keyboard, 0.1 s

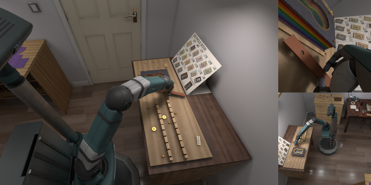R 218 769 628, 28 96 -10, 36 0 93, 11, tips 18 28 106, 18 63 108, 6 45 64. Base. Camera 811, -1 77 63, 100 2 0

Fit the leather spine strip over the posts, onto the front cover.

> r6 x3
